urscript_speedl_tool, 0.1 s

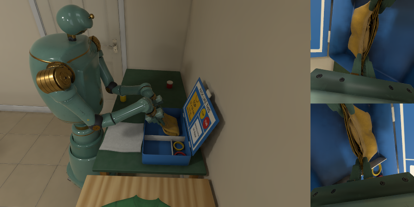R 87 743 784, 57 82 10, 82 -57 -4, 7. L 88 743 903, 57 81 -11, -82 57 -2, 7. Base. Camera 1597, 3 59 80, 100 -5 0

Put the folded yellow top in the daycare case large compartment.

speedl(in_tool([-0.001, -0.047, 0.031, 0.36, -0.02, 0.04]), a=5) # right
rq_move(237) # right
speedl(in_tool([-0.009, 0.049, 0.034, -0.31, 0.02, -0.06]), a=5) # left
rq_move(238) # left
set_base([0.000, 0.000, 0.00])
